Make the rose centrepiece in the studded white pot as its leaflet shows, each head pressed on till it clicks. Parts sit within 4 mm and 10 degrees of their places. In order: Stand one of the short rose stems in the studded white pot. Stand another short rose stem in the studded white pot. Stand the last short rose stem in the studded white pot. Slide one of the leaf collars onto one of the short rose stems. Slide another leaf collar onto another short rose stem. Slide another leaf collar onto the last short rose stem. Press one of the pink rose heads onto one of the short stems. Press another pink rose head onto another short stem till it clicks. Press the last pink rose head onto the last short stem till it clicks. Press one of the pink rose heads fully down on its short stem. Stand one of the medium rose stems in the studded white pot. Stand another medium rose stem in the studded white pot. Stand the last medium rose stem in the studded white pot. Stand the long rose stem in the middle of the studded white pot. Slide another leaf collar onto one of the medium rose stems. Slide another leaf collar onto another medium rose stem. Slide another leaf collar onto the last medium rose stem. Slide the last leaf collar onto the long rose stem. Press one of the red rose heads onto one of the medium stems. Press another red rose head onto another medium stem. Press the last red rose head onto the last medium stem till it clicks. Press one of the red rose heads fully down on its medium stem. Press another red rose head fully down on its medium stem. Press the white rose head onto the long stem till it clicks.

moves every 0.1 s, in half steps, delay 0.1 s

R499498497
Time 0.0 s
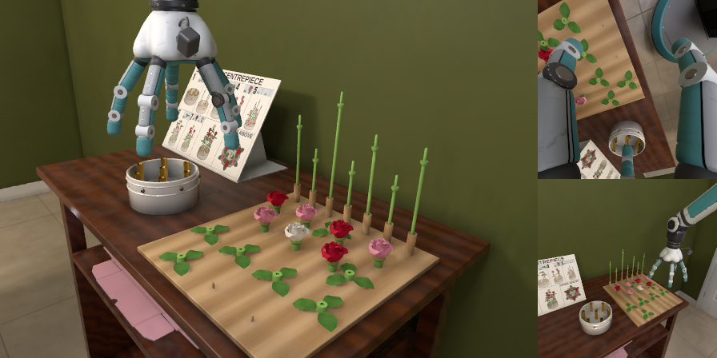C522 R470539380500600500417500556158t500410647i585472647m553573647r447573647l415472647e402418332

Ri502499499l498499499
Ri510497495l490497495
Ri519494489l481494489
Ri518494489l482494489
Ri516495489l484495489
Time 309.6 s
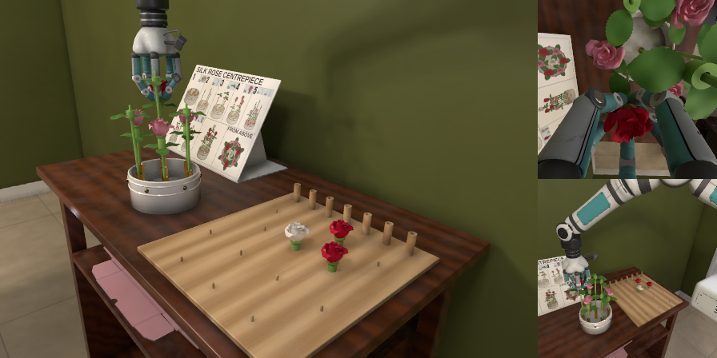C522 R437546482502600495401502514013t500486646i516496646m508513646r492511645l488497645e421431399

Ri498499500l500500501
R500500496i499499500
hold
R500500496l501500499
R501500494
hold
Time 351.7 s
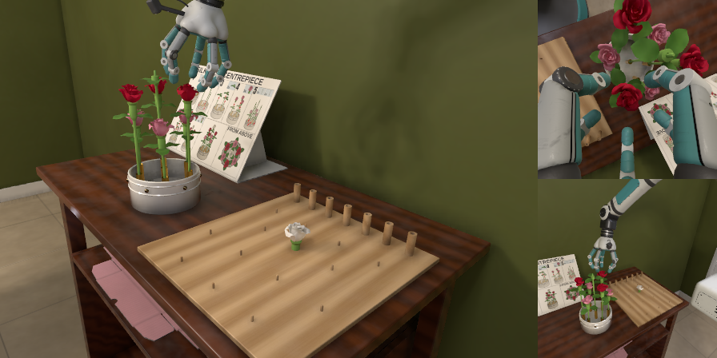C522 R460532461472596507552509585078t500453647i544485647m527538646r473538647l456485647e439414381

hold
R499486497503492499500
R500474496507482499500
R500472496512468497500
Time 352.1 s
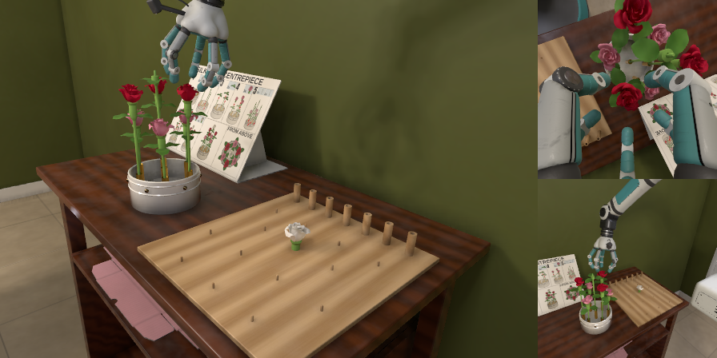C522 R460531461472596507550509586078t500453647i544485647m527538646r473538647l456485647e438414381

R500476496516454494500
R500484496517446492500
R499486497519440491500
R501488498519438491500
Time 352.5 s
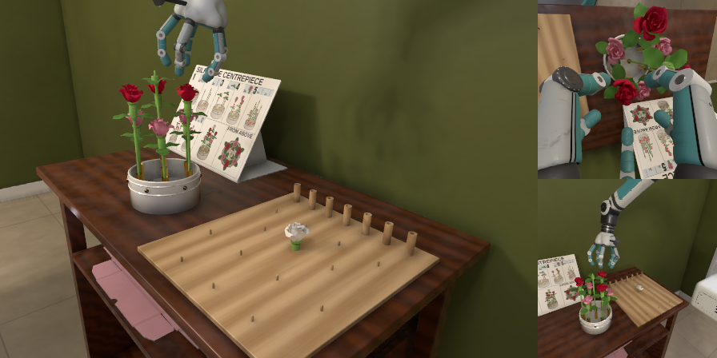C522 R460527460473596509520497598078t500453647i544485647m527538646r473538647l456485647e437411379

R502490496518438491500
R500494496518440491500
R500498496519440491500
R500502496517444492500
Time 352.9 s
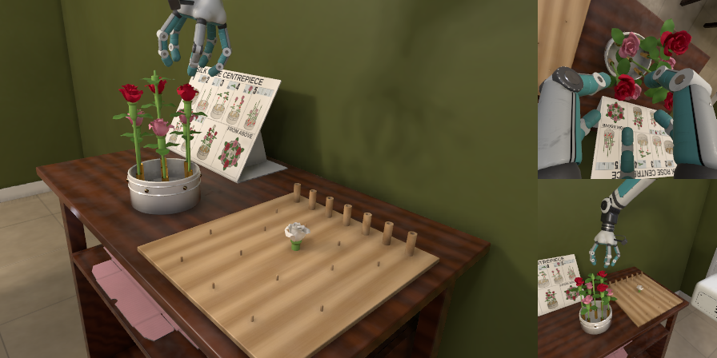C522 R460525460475596510472483595078t500453647i544485647m527538646r473538647l456485647e436409377

R502506496514452493500
R501516498510464493500
R499528497506478496500
R499540497504490500500
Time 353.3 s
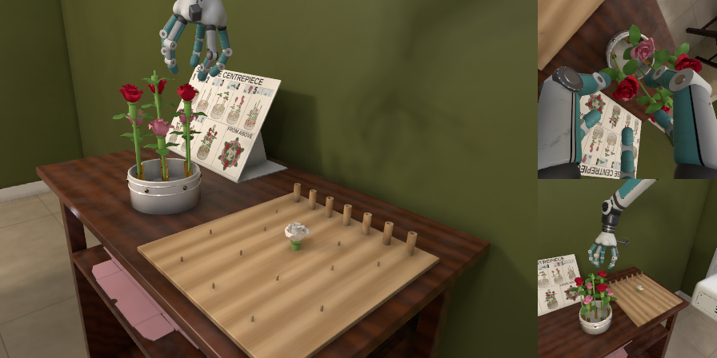C522 R460527460476596511439476576078t500453647i544485647m527538646r473538647l456485647e437410378

R502550496
R504552497501500503500
R504548497
R501542498
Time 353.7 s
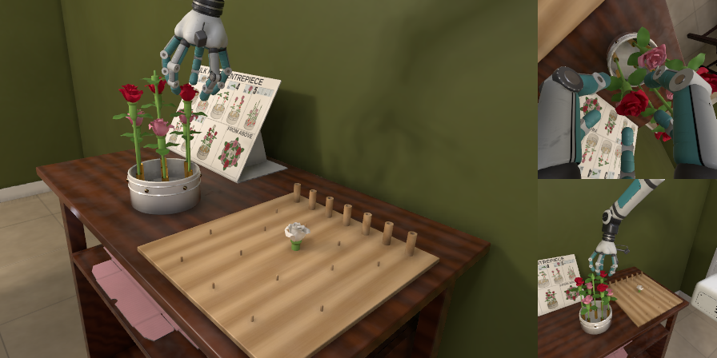C522 R460538460475596512436474572078t500453647i544485647m527538646r473538647l456485647e439415382

R499532497
R497518496501500498500
hold
R500498496
